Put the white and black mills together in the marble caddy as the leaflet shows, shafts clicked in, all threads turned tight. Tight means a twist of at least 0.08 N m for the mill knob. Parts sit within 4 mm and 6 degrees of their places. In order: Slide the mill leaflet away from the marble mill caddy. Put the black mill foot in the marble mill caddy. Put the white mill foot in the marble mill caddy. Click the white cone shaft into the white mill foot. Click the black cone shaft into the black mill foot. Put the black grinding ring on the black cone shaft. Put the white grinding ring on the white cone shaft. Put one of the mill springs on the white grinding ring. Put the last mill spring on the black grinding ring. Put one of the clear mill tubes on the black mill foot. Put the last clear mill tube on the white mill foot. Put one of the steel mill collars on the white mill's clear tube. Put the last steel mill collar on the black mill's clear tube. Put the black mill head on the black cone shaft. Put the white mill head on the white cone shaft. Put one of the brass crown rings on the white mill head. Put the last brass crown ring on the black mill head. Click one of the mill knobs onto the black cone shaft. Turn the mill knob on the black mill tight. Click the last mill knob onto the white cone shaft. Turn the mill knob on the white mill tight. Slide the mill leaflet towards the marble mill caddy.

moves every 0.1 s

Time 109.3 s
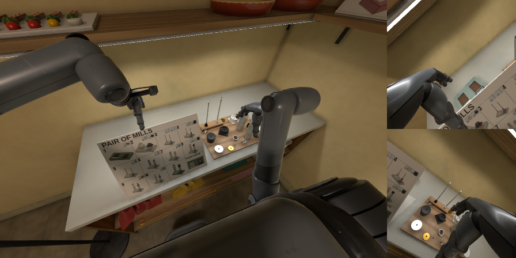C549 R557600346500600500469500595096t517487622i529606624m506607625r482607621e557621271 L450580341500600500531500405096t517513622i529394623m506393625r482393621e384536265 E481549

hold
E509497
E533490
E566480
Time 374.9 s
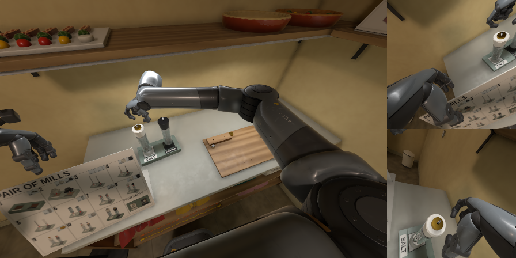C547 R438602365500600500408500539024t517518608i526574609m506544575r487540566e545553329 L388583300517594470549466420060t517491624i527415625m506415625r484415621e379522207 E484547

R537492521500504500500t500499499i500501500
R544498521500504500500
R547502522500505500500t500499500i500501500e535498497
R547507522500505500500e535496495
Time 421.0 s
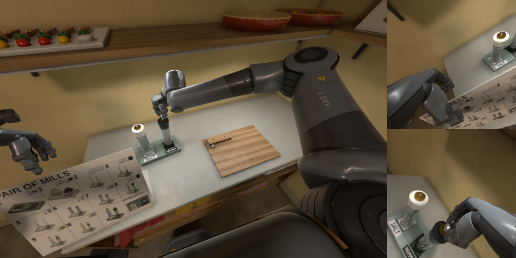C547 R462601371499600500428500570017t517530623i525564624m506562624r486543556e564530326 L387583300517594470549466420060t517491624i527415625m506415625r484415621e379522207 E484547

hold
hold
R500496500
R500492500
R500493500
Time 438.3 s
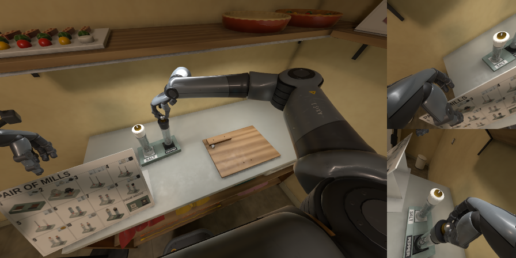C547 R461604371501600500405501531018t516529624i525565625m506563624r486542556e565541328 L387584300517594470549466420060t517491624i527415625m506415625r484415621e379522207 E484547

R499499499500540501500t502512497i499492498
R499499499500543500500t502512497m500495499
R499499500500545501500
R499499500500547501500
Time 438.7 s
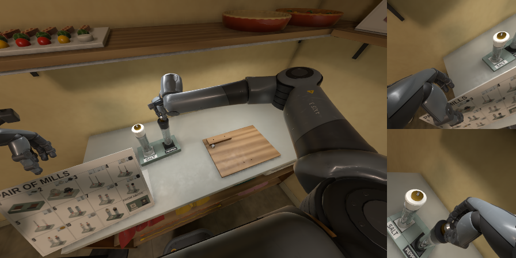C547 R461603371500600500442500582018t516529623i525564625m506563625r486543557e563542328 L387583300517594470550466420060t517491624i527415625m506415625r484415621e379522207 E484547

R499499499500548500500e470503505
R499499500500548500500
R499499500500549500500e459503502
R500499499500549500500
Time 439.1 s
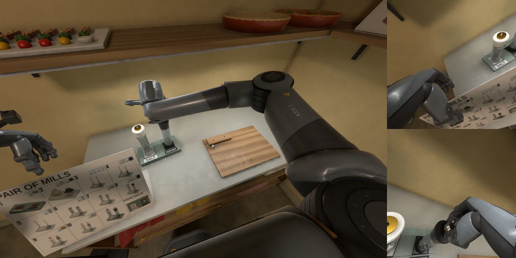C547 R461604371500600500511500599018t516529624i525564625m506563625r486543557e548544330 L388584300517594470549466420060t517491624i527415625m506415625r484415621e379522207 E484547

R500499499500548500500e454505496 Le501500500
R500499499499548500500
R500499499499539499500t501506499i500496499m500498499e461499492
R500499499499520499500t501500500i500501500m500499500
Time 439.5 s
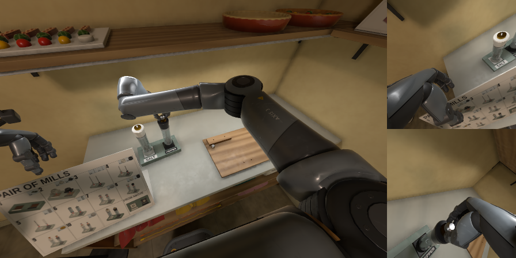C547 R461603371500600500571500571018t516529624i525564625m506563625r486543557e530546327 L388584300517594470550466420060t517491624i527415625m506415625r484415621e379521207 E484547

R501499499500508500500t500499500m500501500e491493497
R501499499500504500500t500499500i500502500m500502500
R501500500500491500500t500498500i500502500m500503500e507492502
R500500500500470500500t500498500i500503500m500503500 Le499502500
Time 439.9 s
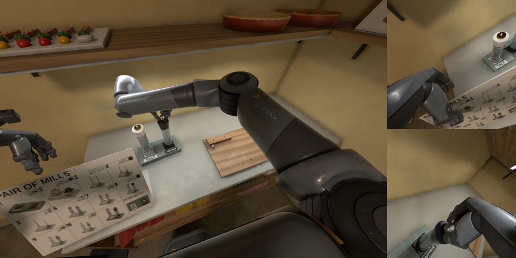C547 R461604371500600500572500569023t516527624i525567625m506565625r486543557e529543327 L387584300517594470550466420060t517491624i527415625m506415625r484415621e379521207 E484547

R500500500500457500500t500495500i500505500m500506500r500499504
R502500500500452500500t501497500r500499505
R502499501500451500500m500503500r500499505
R502500500500452500500i500500499r500499505
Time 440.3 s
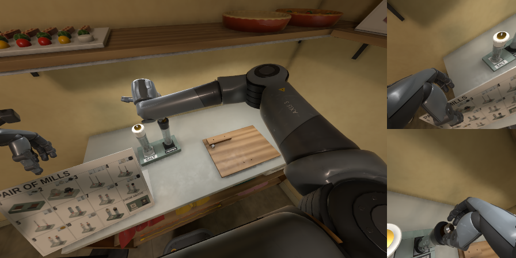C547 R461603371500600500511500599031t517523624i526571625m506571625r487542561e547540329 L387583300517594470549466420060t517491624i527415625m506415625r484415621e379522207 E484547

R501500500500452500500r500499504e538497498
R500500500500452500500r500499504
R500501500500452500500
R500500501500453500500e519496496
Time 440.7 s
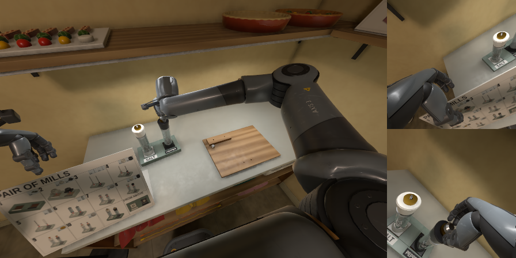C547 R461603370501600500442500581031t517523624i526571624m506571625r487540566e562539328 L387584300517594470549466420060t517491624i527415625m506415625r484415621e379522207 E484547

R501499502500456500500
R501499501499460501500
R499499501499463501500
R499500501500463500500e492515503
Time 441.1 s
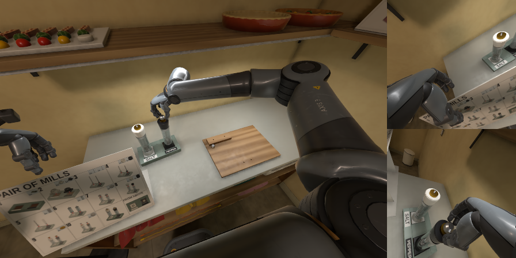C547 R461603371500600500408500539031t517523624i526571624m506571625r487540567e564538328 L387583300517594470550466420060t517491624i527415625m506415625r484415621e379522207 E484547

R500501500500462499500e486530505
R501501499500466500500t500505500i500497501m500495500
R501501499500478500500t500506500i499491501m500494500
R500499500500490500500i499490500m500494500
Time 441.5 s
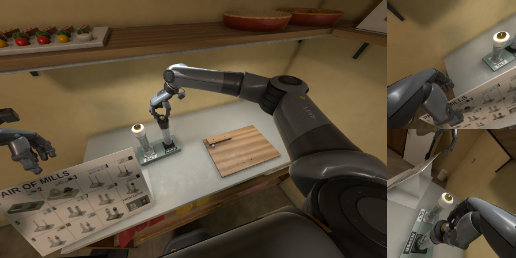C547 R461603370500600500401500486024t517527624i525567625m506567625r487540567e559547329 L387583300517594470550466420060t517491624i527415625m506415625r484415621e379522206 E484547

R500499500500496500500t500505500m500494500
R500500499t500503499i500496499m500499499
Rt501508498i500495499m500498499r500500499
Rt501511497i499493498m500497498r500500497
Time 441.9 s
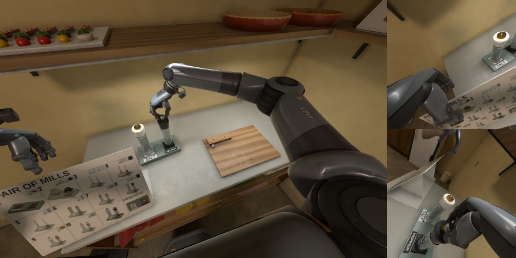C547 R461603371500600500402500482019t517528624i525564626m506563624r487540567e558548329 L387583300517594470550466420060t517491624i527415625m506415625r484415621e379522207 E484547

Rt501507498i500495498m500498499
Rt501507498i500494498r500500497
R501500500t501508498r500500497
Rr500500497
Rr500500497
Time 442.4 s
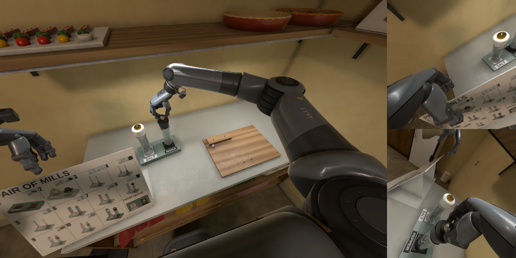C547 R461603371500600500402500482018t517529623i525564625m506563624r487540562e558548329 L388583300517594470549466420060t517491624i527415625m506415625r484415621e379522207 E484547

Rr500500497
hold
R500500500500502500500r500501498
R500500500500515500500
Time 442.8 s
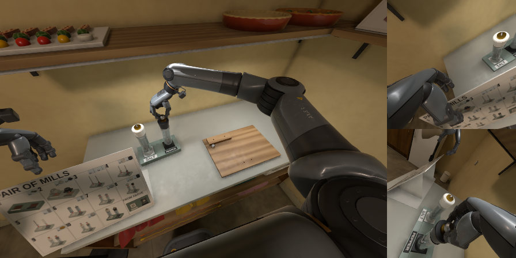C547 R461603371500600500401500484018t516529623i525564625m506563624r487541558e558548329 L388583300517594470549466420060t517491624i527415625m506415625r484415621e379522207 E484547

R501500501500531500500
R501500500500539500500t502509498m500498499r500501499
R500500499500539500500t502510498i499493498m500497499
R500500499500539500500t502511497i499492498r500501499e508496498
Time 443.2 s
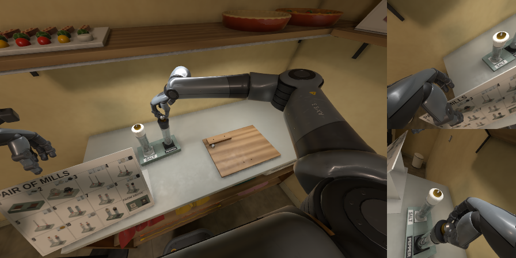C547 R461603371501600500404501529018t517529623i525564625m506563624r487542557e565542328 L387583300517594470549466420060t517491624i527415625m506415625r484415621e379522207 E484547

R499500500500542501500
R499500500500545501500t502511497
R500500500500547500500
R500500500500548500500m500497499
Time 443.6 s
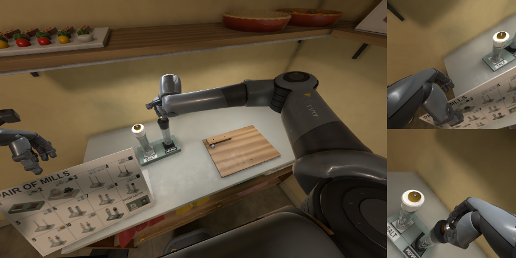C547 R461603371501600499441501580018t517529623i525564625m506563624r486543557e562544328 L387583300517594470549466420060t517491624i527415625m506415625r484415621e379522207 E484547

R499500500501548501500e467502504
R499500501500548500500
R499500500500549500500
R499500500500549500500e453506499
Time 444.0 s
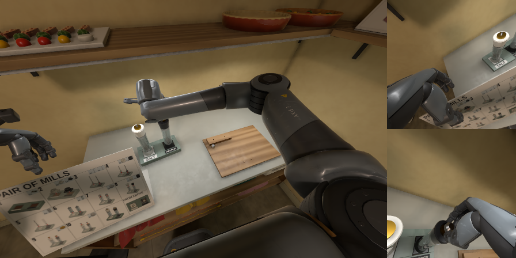C547 R461603371500600500519500598018t517529623i525564625m506563624r486543557e547546330 L388583300517594470550466420060t517491624i527415625m506415625r484415621e379522207 E484547

R500500500499549500500
R500501499499546500500t502509498i499494498e455498492 Le499501500
R500500499499531499500t501503499i500498499m500499499e468489494
R500500499500513499500t500499500i500501500m500501500
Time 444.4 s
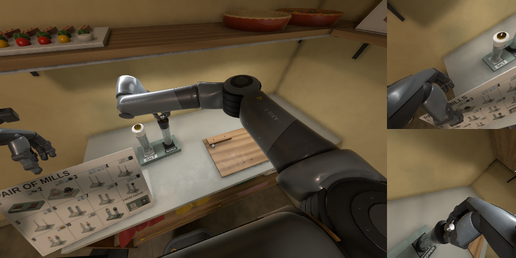C547 R461603371500600500573500568019t517528623i525564625m506563624r486543557e530546327 L388583300517594470549466420060t517491624i527415625m506415625r484415621e379522207 E484547

R500500500500505500500t500499500i500501500m500501500e494493498
R500500500500501501500t500499500i500502500m500502500e496490499
R500500501500484500500t500498500i500502500m500503500
R500499501500463500500t500495500i501506500m500505500r500500501
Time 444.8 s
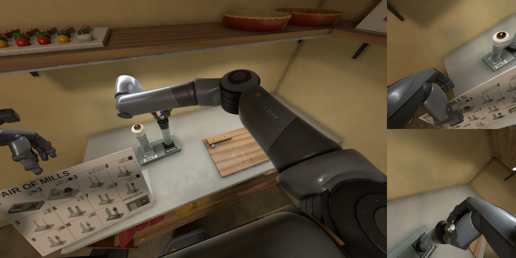C547 R461603371500600500573500568022t516527623i525566625m506565624r486543557e530542327 L388583300517594470549466420060t517491624i527415625m506415625r484415621e379522207 E484547

R501500500500454500500m500505501r500499505
R502500500500452500500t500498500i500503500r500498506
R502499500500452500500r500498507
R501499500500451500500m500501500r500499505
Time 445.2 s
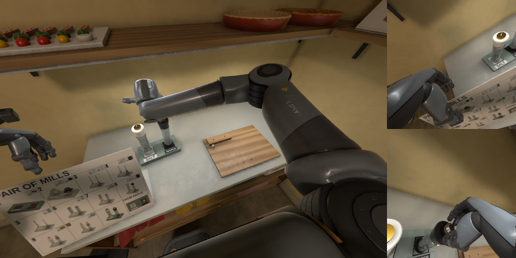C547 R461603371500600500514500599031t516523623i526571625m506570625r487541562e549540329 L387583300517594470549466420060t517491624i527415625m506415625r484415621e379522207 E484547

R500500500500451500500
R500500500500452500500r500500502e532498496
R501500501500453500500
R501500501500454500500
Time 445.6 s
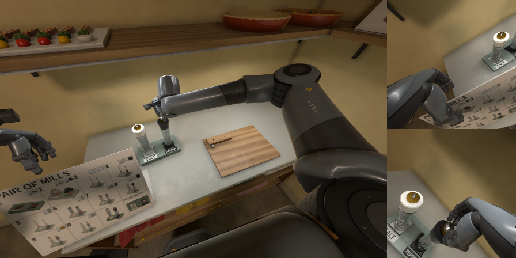C547 R461603370501600500444501583032t516523623i526571625m506570625r487540566e563539328 L387583300517594470550466420060t517491624i527415625m506415625r484415621e379522207 E484547

R500499501500457501500
R500499502500461501500
R500499501500463500500
R499500500500462499500
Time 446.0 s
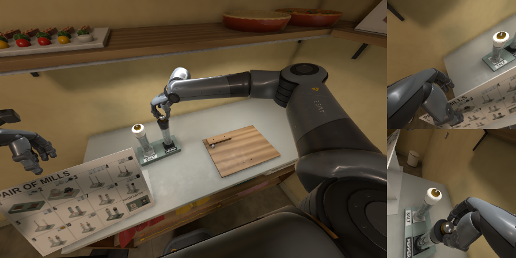C547 R461604371500600500406500534032t516523623i526571625m506571625r487540567e564540328 L387583300517594470550466420060t517491624i527415625m506415625r484415621e379522207 E484547

R499500499500462500500t501501500i500497500m500499500e484529504 Le500500500
R500501499499471500500t501507500i499493499m500493500
R501501500499484500500t500511500m500490500
R501499500500493500500t500504500i499494500m500495500
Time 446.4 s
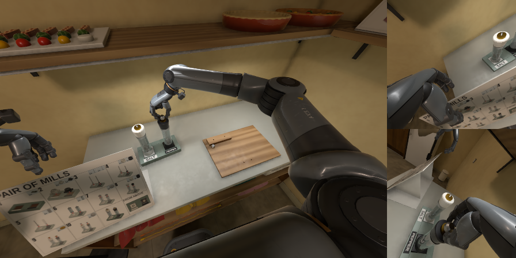C547 R461603371500600500401500485020t517528624i525566625m506564625r487540567e558548329 L388583300517594470549466420060t517491624i527415625m506415625r484415621e379522206 E484547

Rt500499500i500499500
Rt501503499i500497499m500499499r500500499
R500500500t501509497i500496498m500497498r500500497
Ri500495498
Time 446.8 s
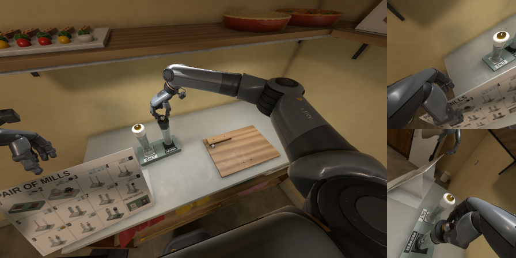C547 R461603371500600500401500483019t517529624i525565625m506563624r487540566e558548329 L387583300517594470549466420060t517491624i527415625m506415625r484415621e379522207 E484547

R500500501500513500500t501509498i499494499m500496499r500500497
R500499501501530500500r500500497
R501499499501538500500r500500497
R501499498500539501500t501510497i499493498r500500497
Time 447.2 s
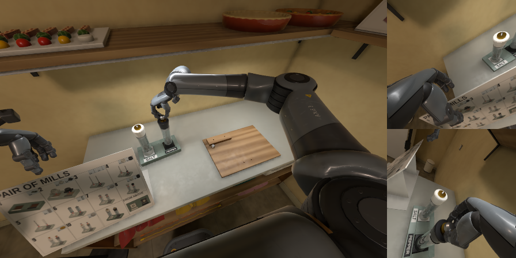C547 R461604371501600501402501520017t517530623i525565625m506562624r487540561e564544328 L387583300517594470549466420060t517491624i527415625m506415625r484415621e379522207 E484547

R500500499500539501500r500500497e509499498
R499500500500542500500m500496498
R499500500500544501500r500501498
R499500500500546501500
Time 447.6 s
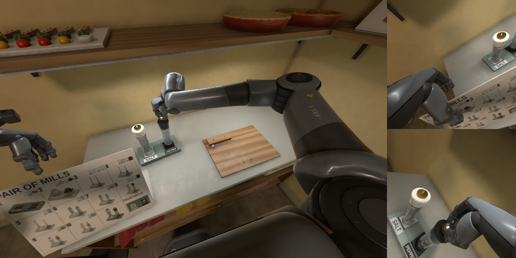C547 R461604370501600500432501573017t516530623i525564625m506561624r487541558e565545328 L387584300517594470549466420060t517491624i527415625m506415625r484415621e379522207 E484547

R500499500500548501500e476504505
R499499500500549500500t503510498m500497499r500501499
R499500500500549500500e460503504
R499500500500548500500
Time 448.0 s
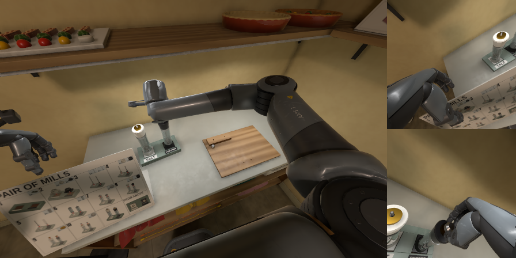C547 R461604371500600500499500600017t517529623i525564625m506561624r487542557e552547330 L387584300517594470550466420060t517491624i527415625m506415625r484415621e379522207 E484547

R499500500500548500500
R500500499499548500500e452505496
R500500499499548500500t501509498i500495499r500501499e454496492
R500500499500534499500t501504499i500498499m500499499r500501500e465490493
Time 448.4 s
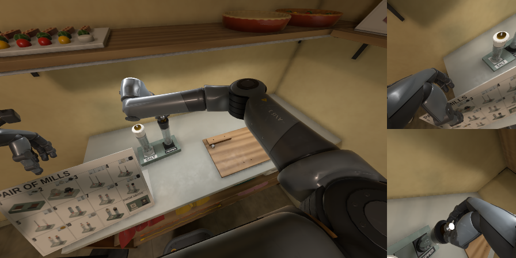C547 R461604371499600500565501576017t517529623i525564625m506561624r486542557e533548328 L387584300517594470550466420060t517491624i527415625m506415625r484415621e379522207 E484547

R499500499500515499500t500499500i500501500m500501500r500499500
R500499500499505500500i500501500m500501500r500499501e494494499
Rt500498500i500501500m500502500
R501500501500486500500t500498500i500502500m500502500e512490503
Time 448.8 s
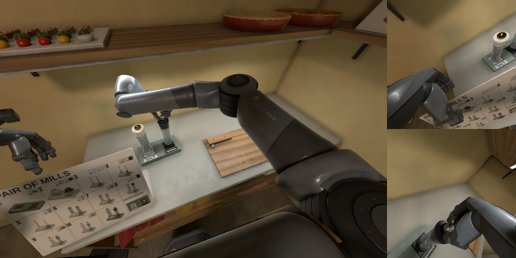C547 R461603371500600500576500565021t516527623i525566625m506563624r487542557e528545327 L387583300517594470550466420060t517491624i527415625m506415625r484415621e379522207 E484547

R500500501500465500500t501496500i500504500m500505500
R500500500500454500500t501495500m500506500r500499504
R502500499500452500500t500497500r500498506
R502500500500452500500i500501500m500503501r500498506
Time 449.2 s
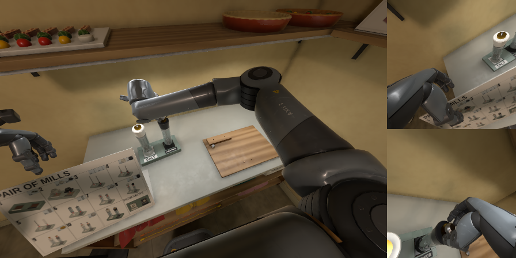C547 R461604371500600500524500597030t517523623i526570625m506569624r487541561e544542329 L388583300517594470549466420060t517491624i527415625m506415625r484415621e379522207 E484547

R501500501500452500500r500500505
R500500500500452500500
R500499500500452500500e533498496
R500499500500453500500r500500501
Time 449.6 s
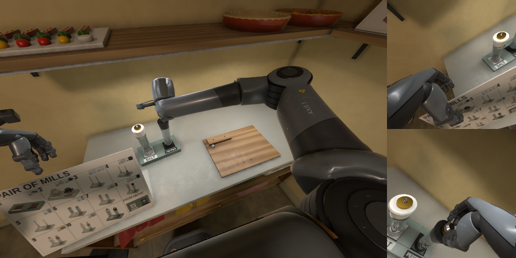C547 R461604370501600500453501588031t517523623i526570625m506570625r487540566e560541329 L387583300517594470549466420060t517491624i527415625m506415625r484415621e379522207 E484547

R501500501500454501500e518494496
R501499502500457501500
R500498502500460501500
R499499501500463500500
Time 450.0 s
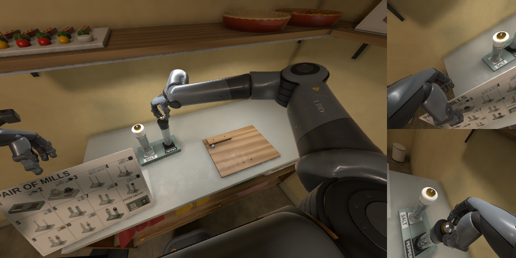C547 R461604371501600500412500548031t517523623i526570625m506570625r487540566e565539327 L387583300517594470550466420060t517491624i527415625m506415625r484415621e378522207 E484547

R499500500500463500500e491516503
R499500499500461500500i500499500m500499500e485531504 Le500500499
R500501499499469500500t500506500i499494500m500495500
R501501500499483500500t500511500i499492500m500495500
